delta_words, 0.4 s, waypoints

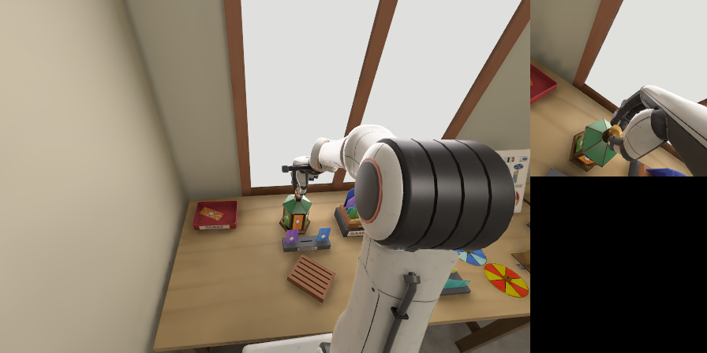R 136 608 644, -1 100 0, -10 0 100, 20, tips 21 43 176, 34 85 178, 9 85 177, -14 61 80, -31 59 72. Base. Camera 819, 0 64 77, 100 0 0

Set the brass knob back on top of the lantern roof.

R down 5 near 1 tipnear 1 cw 14 close 14t503521494i498489496m500492497r500500500l501500500 B500500500
